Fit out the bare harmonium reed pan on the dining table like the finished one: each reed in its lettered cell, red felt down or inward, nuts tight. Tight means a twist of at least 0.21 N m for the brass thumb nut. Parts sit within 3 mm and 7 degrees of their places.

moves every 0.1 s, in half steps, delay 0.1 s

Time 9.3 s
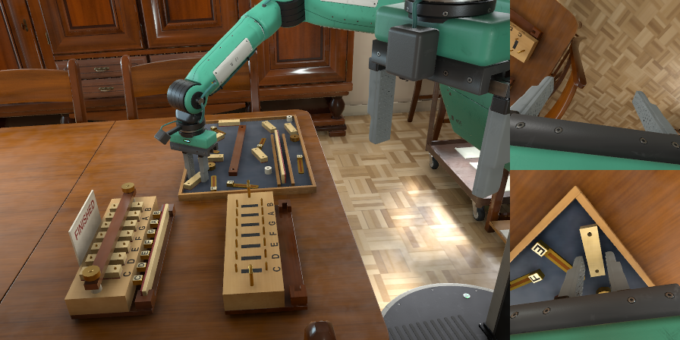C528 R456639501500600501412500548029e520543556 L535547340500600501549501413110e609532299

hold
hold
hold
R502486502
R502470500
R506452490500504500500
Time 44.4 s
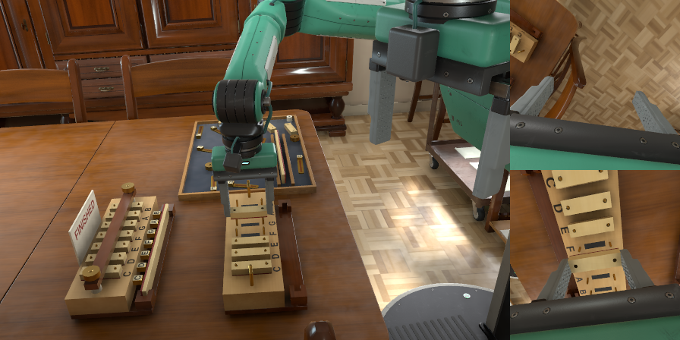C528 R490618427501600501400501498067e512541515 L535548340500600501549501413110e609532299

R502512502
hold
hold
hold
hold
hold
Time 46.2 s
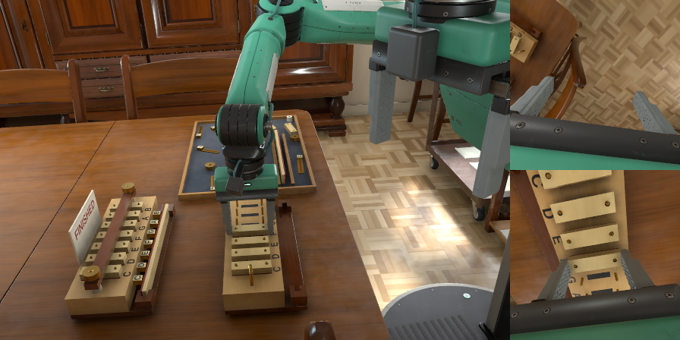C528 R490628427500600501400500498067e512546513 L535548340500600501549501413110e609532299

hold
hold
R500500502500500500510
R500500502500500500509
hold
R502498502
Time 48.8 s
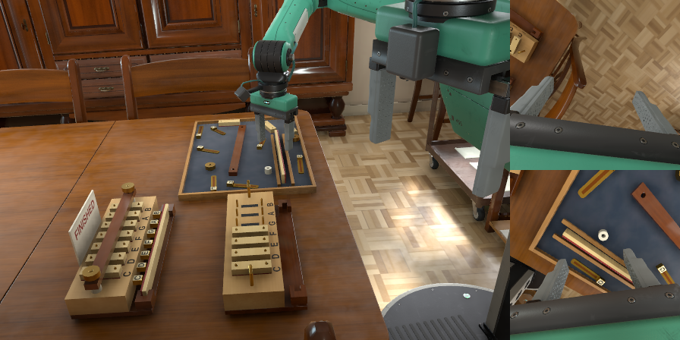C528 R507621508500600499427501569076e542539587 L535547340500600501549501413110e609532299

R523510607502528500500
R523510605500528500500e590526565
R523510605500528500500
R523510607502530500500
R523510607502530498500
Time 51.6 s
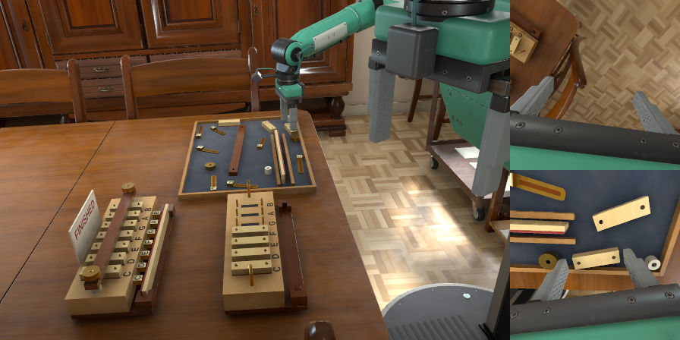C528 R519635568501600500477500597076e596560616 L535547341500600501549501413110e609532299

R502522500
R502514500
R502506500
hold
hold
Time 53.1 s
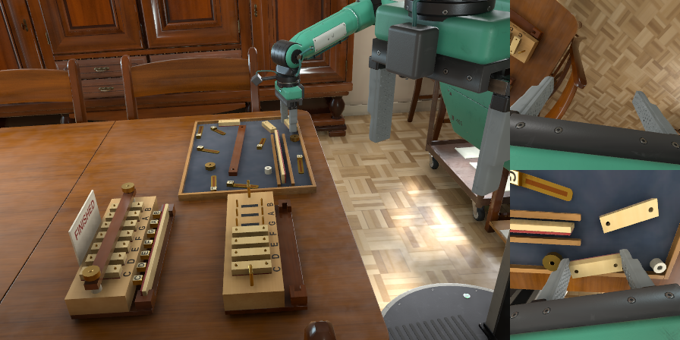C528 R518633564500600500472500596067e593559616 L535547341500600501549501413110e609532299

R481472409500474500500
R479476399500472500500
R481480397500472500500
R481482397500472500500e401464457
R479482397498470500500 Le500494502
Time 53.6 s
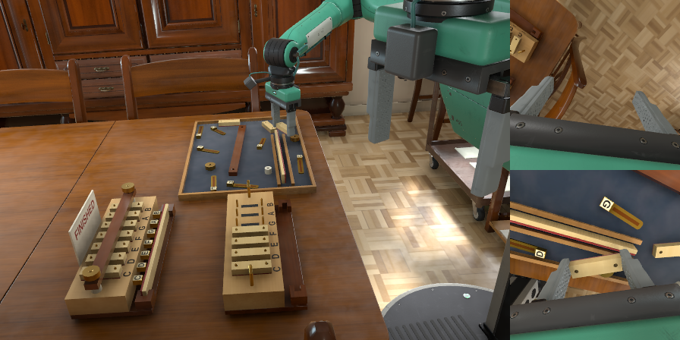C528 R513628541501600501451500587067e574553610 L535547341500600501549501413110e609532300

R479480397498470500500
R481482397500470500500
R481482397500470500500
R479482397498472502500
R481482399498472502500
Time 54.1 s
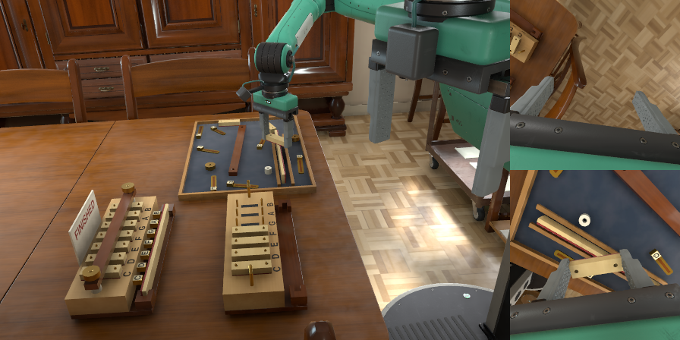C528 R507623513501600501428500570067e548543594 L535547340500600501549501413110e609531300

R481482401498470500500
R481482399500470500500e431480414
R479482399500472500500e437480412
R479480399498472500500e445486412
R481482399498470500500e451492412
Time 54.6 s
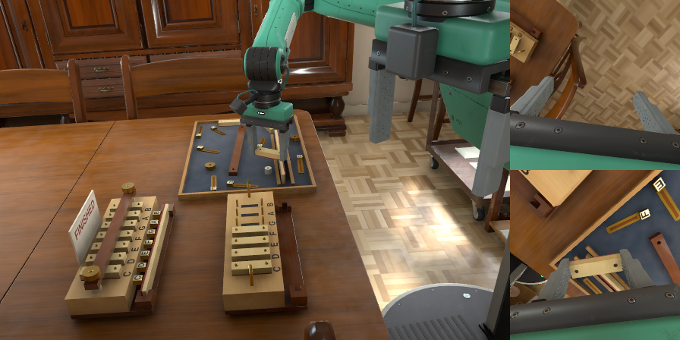C528 R500618482501600501411501545067e526538567 L535548340500600501549501413110e609531300

R481482399500470502500e455494408
R481482401500472502500e459498403
R479482399498472500500e465500405
R479484399498470500500
R479488399498470502500
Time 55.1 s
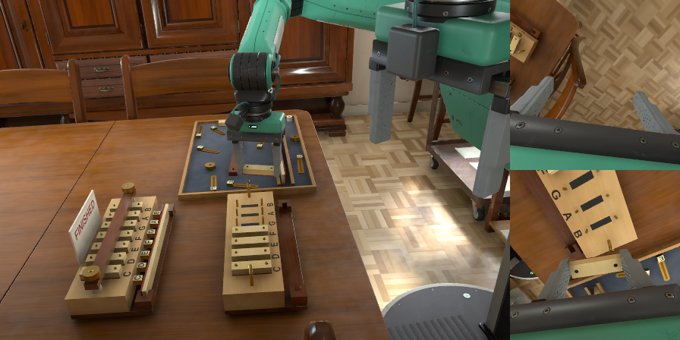C528 R494614454501600501402501518067e516537541 L535547340500600501549501413110e610531299

R481498403500472502500
R485518419500476500500
R488534440498482500500
R493536466498490502500
R498528488
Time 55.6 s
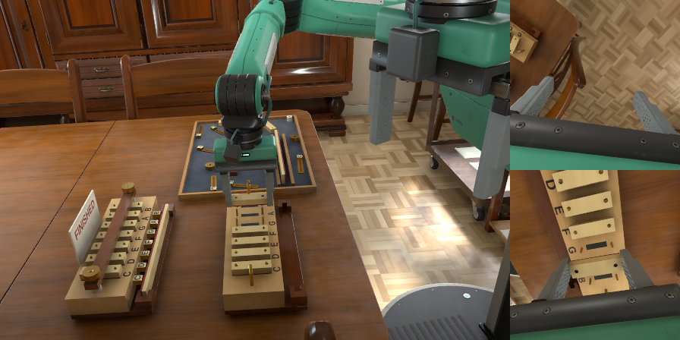C528 R490619434501600501400501499067e512541523 L535548340500600501549501413110e609531300

R500518498500498502500
R500510502
R502504502
hold
hold
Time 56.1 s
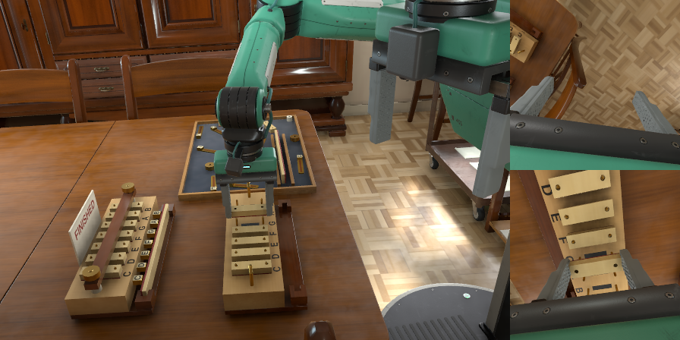C528 R490623433500600501400500498067e512544520 L535547340500600501549501413110e610531300

hold
hold
hold
R500498506
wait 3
R502506502498500500500
R502514502
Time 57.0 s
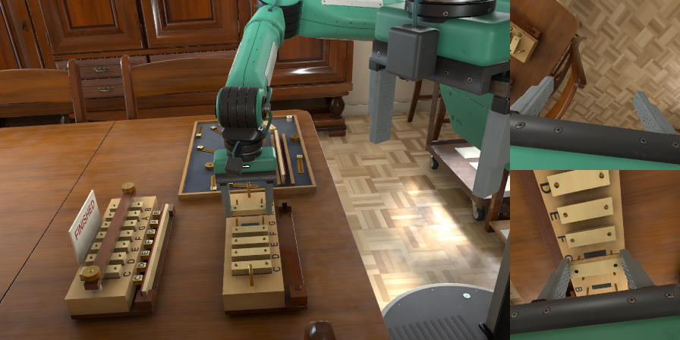C528 R490623434500600501400500498067e512545521 L535547340500600501549501413110e609531300

R502520502498500500500
R502520500
R502518500
R502516502
R502512502
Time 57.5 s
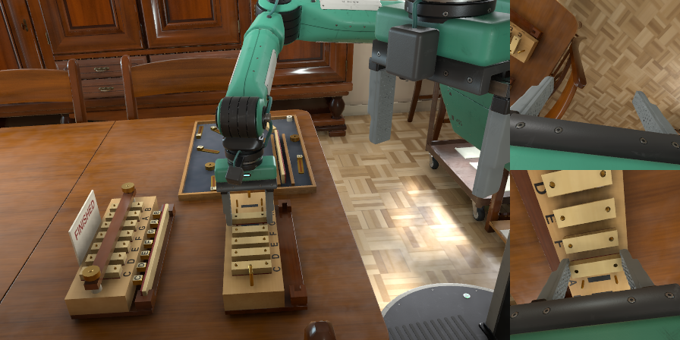C528 R490628434500600500400500498067e512547521 L535547340500600501549501413110e609531300

R502506502
hold
hold
R502502502500500500510
R502502502500500500509
hold
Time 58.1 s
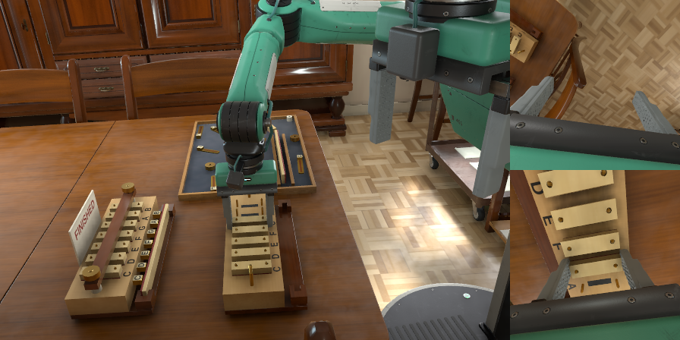C528 R490630434500600500400500498077e511548521 L535547340500600501549501413110e609531300

hold
R500490502
R502478502
R504468510500502500500e502480506
R503466524500506500500e503478520
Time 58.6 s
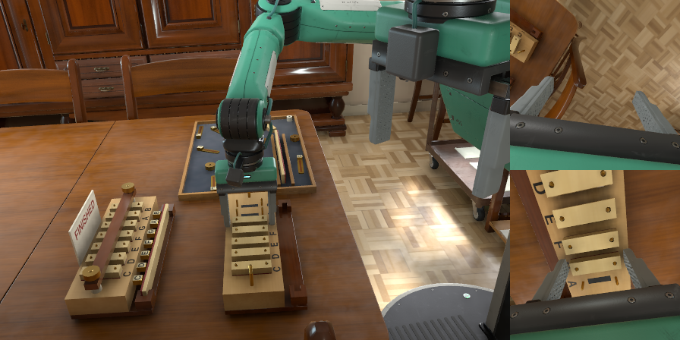C528 R490627434500600500400500498076e511547521 L535548340500600501549501413110e609531300

R504470548498512500500e506476546
R509482578498518500500e510484572
R511490596500522500500
R511498604502524500500
R511500606500526500500
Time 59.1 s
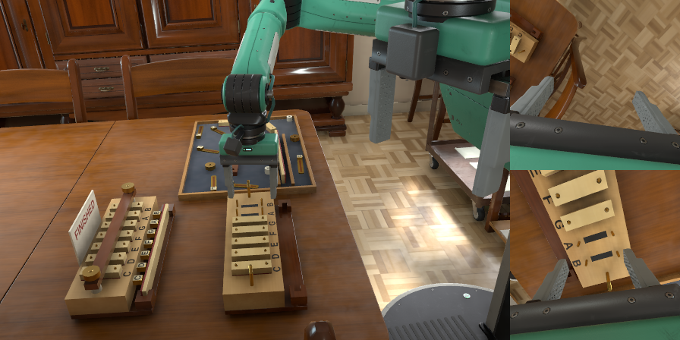C528 R492622455500600500401500516076e515541542 L535547340500600501549501413110e609531300

R513502606500526500500
R513504606502524500500
R511504606502524498500e539496585
R511502606500526498500e545498586
R511502606500526500500e549504584
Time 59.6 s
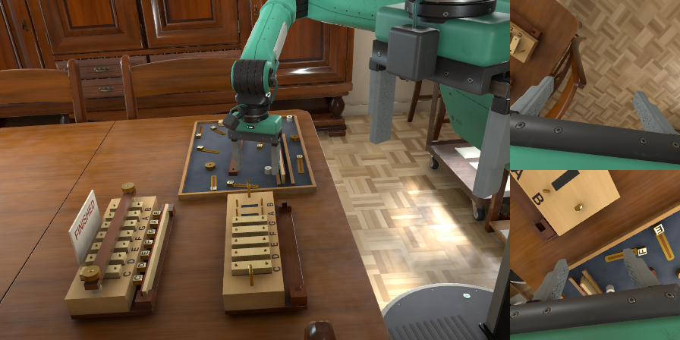C528 R495623484500600500408500539076e526541567 L535548340500600501549501413110e609531300

R513502606500524500500e553504580
R512502608500524500500
R511502606500526500500
R511504604502526498500
R511504604502524498500
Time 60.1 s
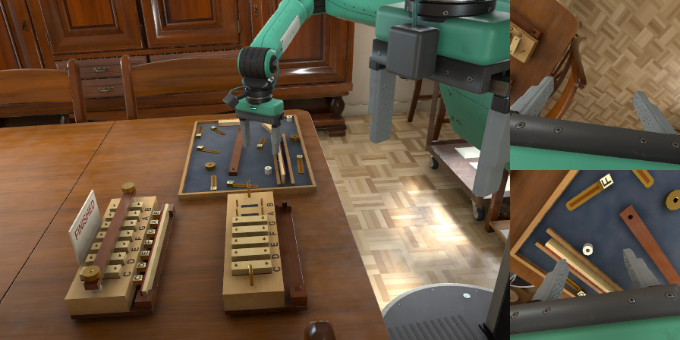C528 R497624510500600499419500558076e540543586 L535547340500600501549501413110e609531300

R513504606502526500500
R513502606500526500500e574516558
R511502606500524500500e574510550
R511504606502526500500
R511504604502526500500
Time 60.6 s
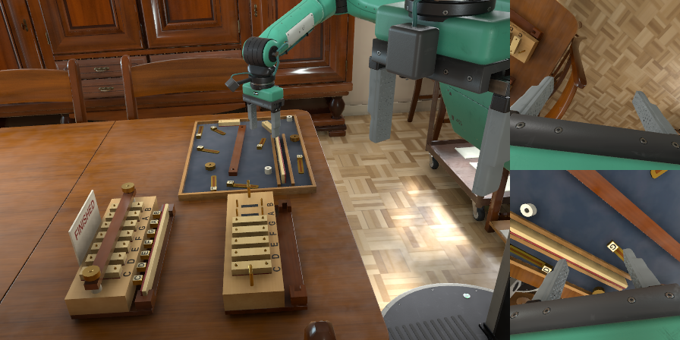C528 R500626538500600499435500576076e560547603 L535548341500600501549501413110e609531300

R511502604500524500500
R513504604500524498500
R513506600502524500500
R511508590502522500500
R508508572500518500500
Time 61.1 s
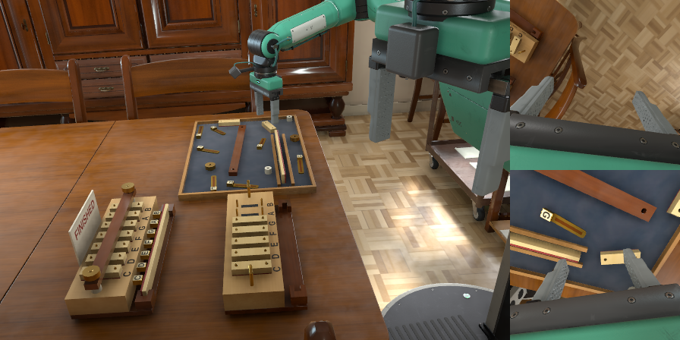C528 R503627566500600500454500589076e580554613 L535547341500600501549501413110e609532300

R504508546500512500500
R503508524502506500500
R502508512
R502504504
hold
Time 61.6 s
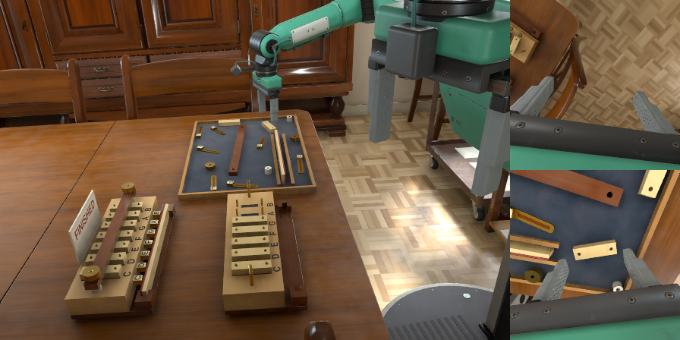C528 R504630576501600500461500592076e586557614 L535547341500600501549501413110e609532300

hold
R502498500
hold
R502498498
R502498496
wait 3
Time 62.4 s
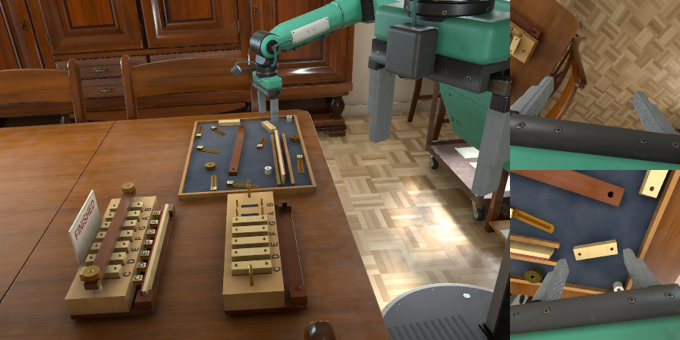C528 R504630575501600500461500592076e586557614 L535547341500600501549501413110e609532300

R502510500
R502522500
R502530500
R502532500
R502528500e488494496
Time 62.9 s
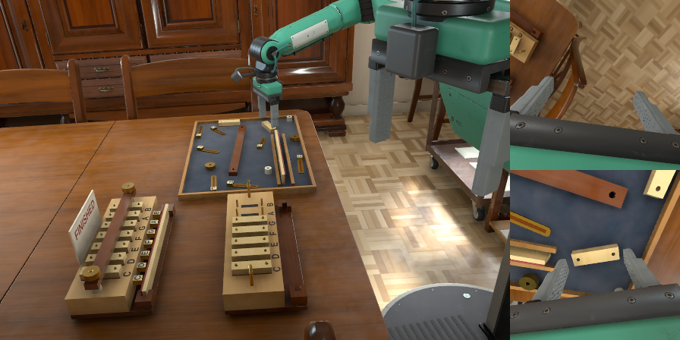C528 R504636576501600500461500592076e585557614 L535547341500600501549501413110e609532300

R502520500e488494498
R502514498e492496498
R502508500500502500500e494500498
Re496500498
hold
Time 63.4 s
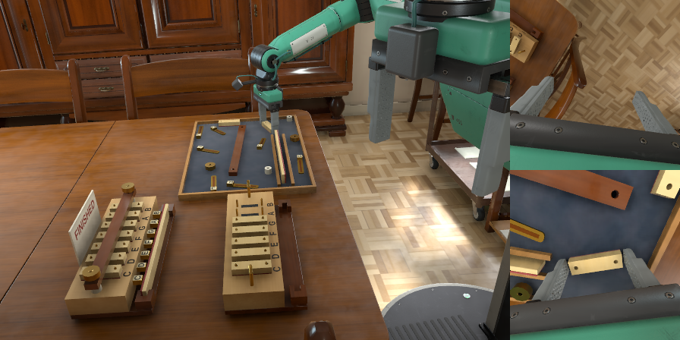C528 R504640576501600500462500592076e584556614 L535547341500600501549501413110e609531300

hold
R502498498500500500460
R502498498500500500460
R502498500500500500460
R502498500500500500490
R502496500500500500490
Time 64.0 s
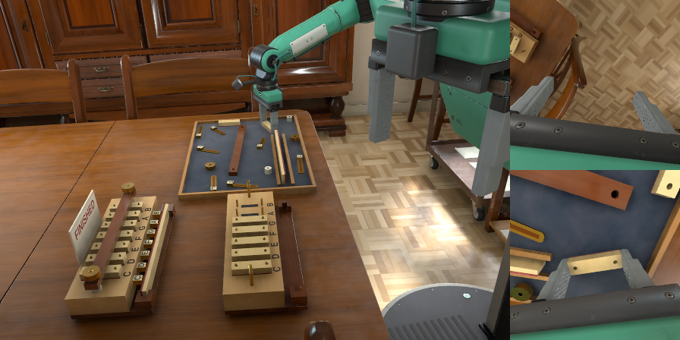C528 R504640576501600500462500592067e584556614 L535547341500600501549501413110e609531300

R502484498500498500490
R500470492
R499456468500492500500
R496448440500484500500
R493456416500478500500
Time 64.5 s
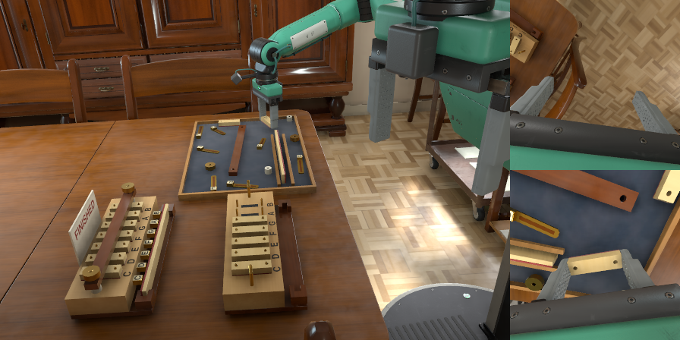C528 R503632569501600500456500590067e582555613 L535547341500600501549501413110e609531300

R491468402500476500500e441474478
R491478396500474500500e427472470
R489482396500472500500e427472468
R491484396498472500500e423474459
R491484396498472500500e421476453
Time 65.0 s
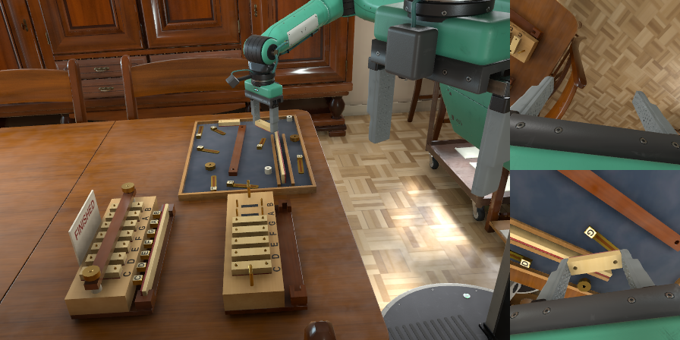C528 R501626544501600501437500578067e568550607 L535547341500600501549501413110e609531300

R491484396500474500500e422478449
R491486394500474500500e420476441
R489484394498472502500e424474435
R491484396498472500500
R491482396498474500500
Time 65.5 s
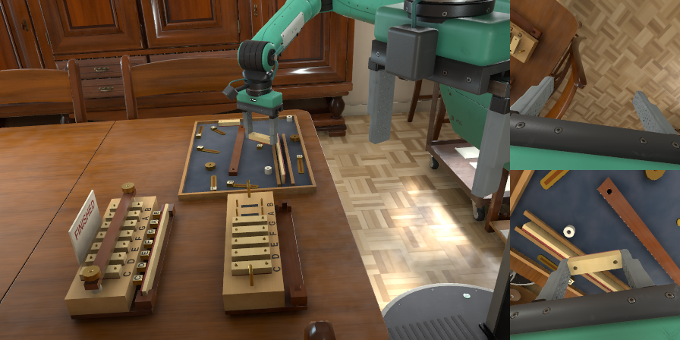C528 R497622512501600501418500557067e543542589 L535548340500600501549501413110e609532300

R491484396500474500500
R489484396500472502500
R491486398498472500500e443486418
R491484398498474500500
R491484398500472502500
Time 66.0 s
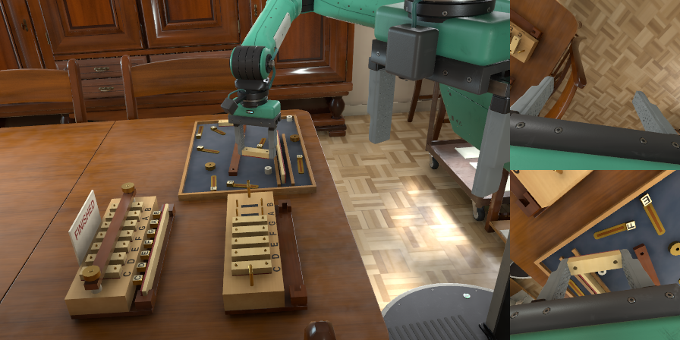C528 R494618484501600501406501534067e526538567 L535547340500600501549501413110e609531300

R491484398500472500500
R491486398498474500500
R489488396498474500500e465498405
R491494400498474502500e471500405
R493508410498476502500
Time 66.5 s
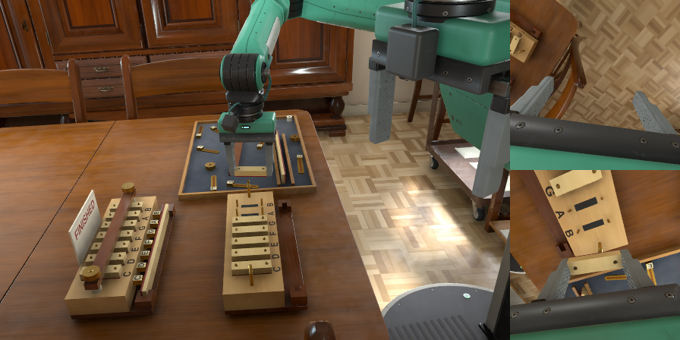C528 R491615458501600501401501511067e517537546 L535547340500600501549501413110e609531300

R494524428500480500500
R495528456500488500500
R499526482498494502500
R500518496
R502510502
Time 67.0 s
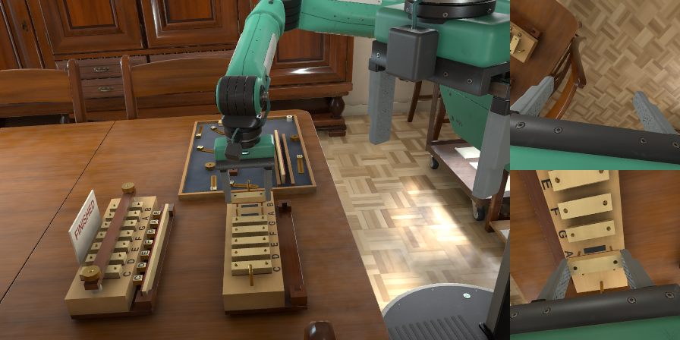C528 R489622444500600500400500498067e513542530 L535547340500600501549501413110e609531300

hold
hold
hold
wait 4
R500498504
hold
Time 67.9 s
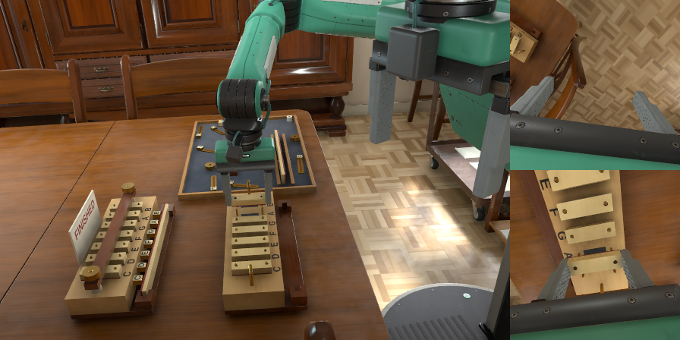C528 R490622444500600500400500498067e513542530 L535547340500600501549501413110e609531300

hold
hold
R502506502
R502516502
R502520502
R502522500500498502500
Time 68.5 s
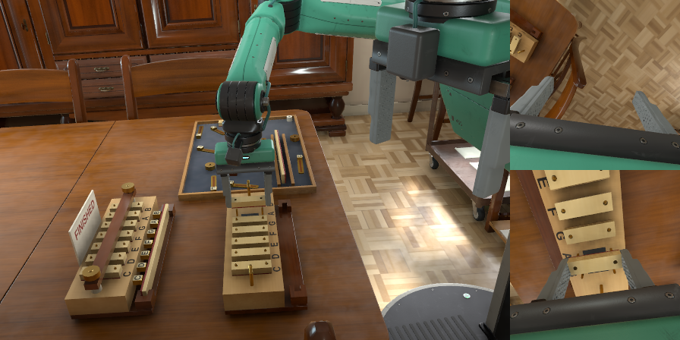C528 R489624444500600500400500498067e513543530 L535547340500600501549501413110e609531300

R502520500
R502516502
R500510502
R500506502
R502502502
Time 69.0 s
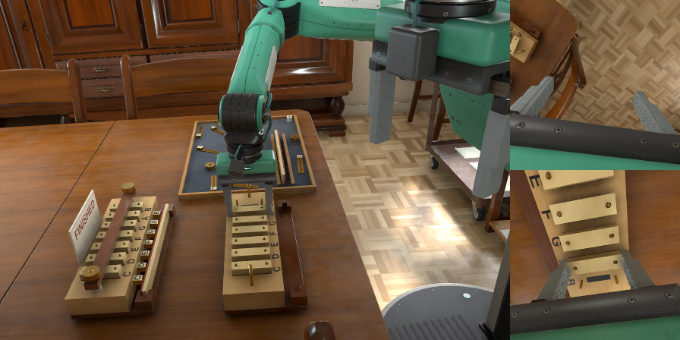C528 R489629444500600501400500497067e512546530 L535547340500600501549501413110e609531300

hold
hold
R502500502500500500510
R502500502500500500508
hold
hold
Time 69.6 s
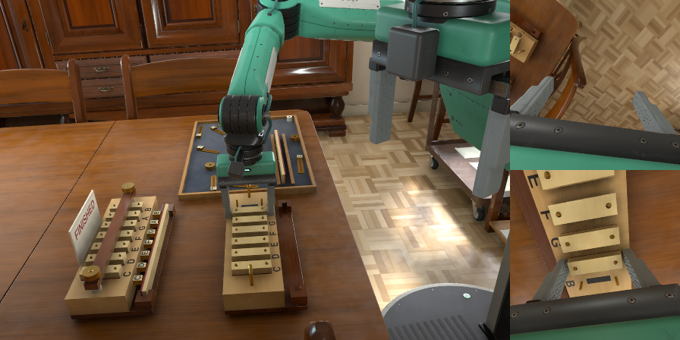C528 R490630444500600501400500497075e512547529 L535548340500600501549501413110e609531300

R500492502
R502478502
R502468510
R499464526
R494470550500502500500
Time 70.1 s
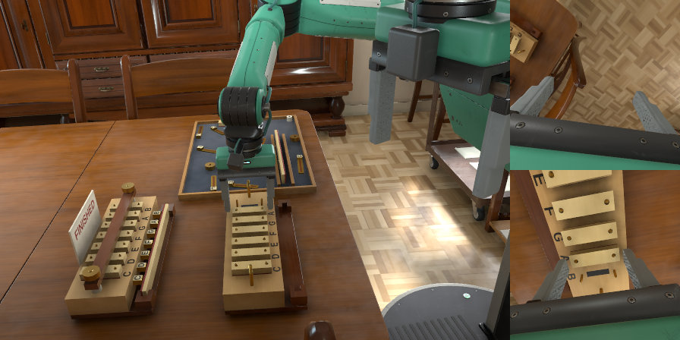C528 R489625445500600501400500497075e513545531 L535548340500600501549501413110e609531300

R491480580e516484569
R491492600e521490583
R489498606e525498585
R488502608e529504585
R488502608500502500500e533504583
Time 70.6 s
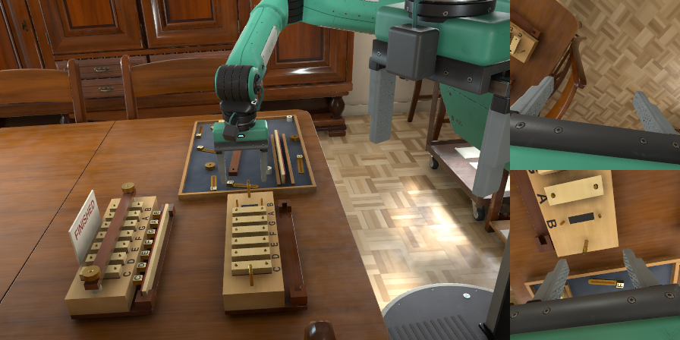C528 R487622468500600500400500498075e518541550 L535547340500600501549501413110e609531300

R488502608e536504577
R488502608
R490502608
R488502608502502498500
R488502608
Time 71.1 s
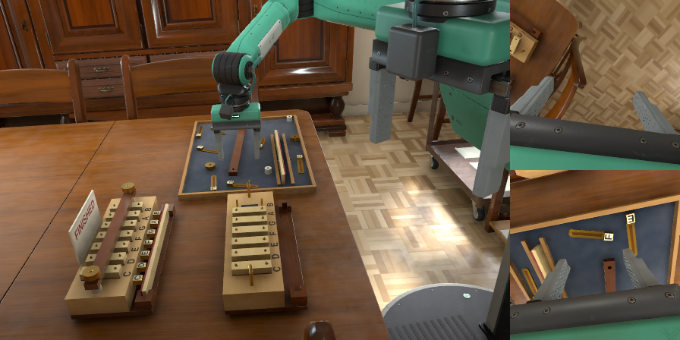C528 R483623500500600500400500500075e531543576 L535547340500600501549501413110e610531299

R489504606500502500500e546504558
R489504606
R488502608
R488502608
R488504608
